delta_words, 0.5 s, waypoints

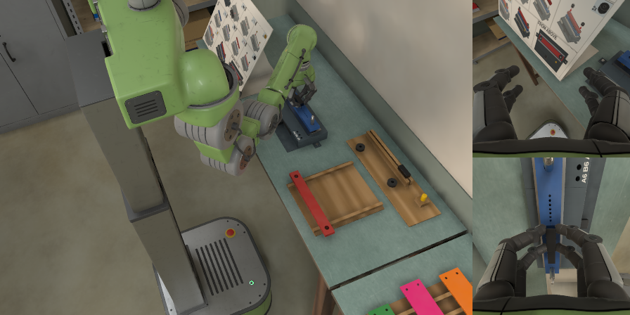R 132 1059 1081, 0 100 0, -93 0 -36, 10, tips 18 -13 146, 18 13 146, -18 13 146, -18 -13 146. L -127 1044 1160, 25 62 75, 95 0 -32, 101, tips 18 59 146, 18 -58 147, -18 -58 146, -18 59 147. Base. Camera 1999, -6 78 62, 100 8 0

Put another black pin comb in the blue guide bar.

R down 13 tipaway 0 close 10t500512494i500481491m500481491r500519492 L right 0 open 1t500500500i500500500r500500500
